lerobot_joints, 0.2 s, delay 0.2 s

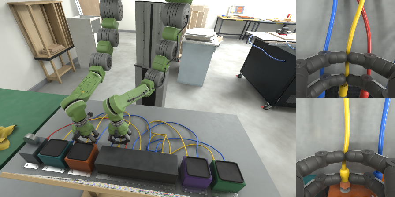R joints -16 38 8 38 148 102 58, 610 -49 33, 0 0 -100, -28 96 0, 0, tips 18 -8 130, 18 6 131, -18 11 130, -18 -14 130. L joints -12 20 4 74 138 123 82, 535 101 35, -2 -1 -100, -39 92 0, 0, tips 18 9 132, 18 -6 132, -18 -6 131, -18 9 131. Torso joints 810. Base. Camera 882 398 662, -73 -31 -61, -41 91 3
{"right_j1.pos": -15.8, "right_j2.pos": 37.8, "right_j3.pos": 8.3, "right_j4.pos": 38.2, "right_j5.pos": 148.3, "right_j6.pos": 101.7, "right_j7.pos": 57.9, "right_grip.pos": 0, "right_thumb_x.pos": 18.5, "right_thumb_y.pos": -8.1, "right_thumb_z.pos": 130.3, "right_index_x.pos": 18.4, "right_index_y.pos": 6.4, "right_index_z.pos": 130.7, "right_middle_x.pos": -18.4, "right_middle_y.pos": 10.8, "right_middle_z.pos": 129.5, "right_ring_x.pos": -18.4, "right_ring_y.pos": -14.2, "right_ring_z.pos": 129.8, "left_j1.pos": -11.7, "left_j2.pos": 20.5, "left_j3.pos": 4.1, "left_j4.pos": 73.6, "left_j5.pos": 137.7, "left_j6.pos": 123.4, "left_j7.pos": 81.6, "left_grip.pos": 0, "left_thumb_x.pos": 17.6, "left_thumb_y.pos": 9.0, "left_thumb_z.pos": 132.1, "left_index_x.pos": 18.4, "left_index_y.pos": -5.7, "left_index_z.pos": 132.0, "left_middle_x.pos": -18.4, "left_middle_y.pos": -6.4, "left_middle_z.pos": 131.2, "left_ring_x.pos": -18.4, "left_ring_y.pos": 8.7, "left_ring_z.pos": 131.1, "t1.pos": 809.5, "forward.pos": 0.0, "left.pos": 0.0, "turn_left.pos": 0.0}

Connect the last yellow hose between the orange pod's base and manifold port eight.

{"right_j1.pos": -15.7, "right_j2.pos": 46.0, "right_j3.pos": 2.6, "right_j4.pos": 31.1, "right_j5.pos": 151.0, "right_j6.pos": 95.5, "right_j7.pos": 60.5, "right_grip.pos": 0, "right_thumb_x.pos": 18.8, "right_thumb_y.pos": 6.7, "right_thumb_z.pos": 118.7, "right_index_x.pos": 18.4, "right_index_y.pos": -17.4, "right_index_z.pos": 111.4, "right_middle_x.pos": -18.4, "right_middle_y.pos": -12.1, "right_middle_z.pos": 113.4, "right_ring_x.pos": -18.4, "right_ring_y.pos": 9.4, "right_ring_z.pos": 114.2, "left_j1.pos": -10.8, "left_j2.pos": 22.5, "left_j3.pos": 3.5, "left_j4.pos": 71.2, "left_j5.pos": 138.9, "left_j6.pos": 120.0, "left_j7.pos": 76.6, "left_grip.pos": 0, "left_thumb_x.pos": 18.0, "left_thumb_y.pos": -8.7, "left_thumb_z.pos": 117.5, "left_index_x.pos": 18.4, "left_index_y.pos": 20.5, "left_index_z.pos": 109.7, "left_middle_x.pos": -18.4, "left_middle_y.pos": 19.0, "left_middle_z.pos": 110.9, "left_ring_x.pos": -18.4, "left_ring_y.pos": -17.0, "left_ring_z.pos": 111.6, "t1.pos": 809.5, "forward.pos": -0.3, "left.pos": -0.1, "turn_left.pos": 0.0}
